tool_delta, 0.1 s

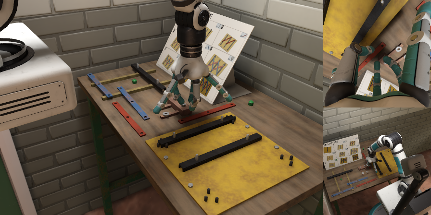R 79 441 760, 1 100 -2, -28 3 96, 33, tips 0 -25 146, 109 -36 133, 15 20 147, -14 20 147, -111 -36 131. Base. Camera 512, 0 52 86, 100 0 0

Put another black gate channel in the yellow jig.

R505540499500500519501t500500500i503499497m500500500r500500500l498499499
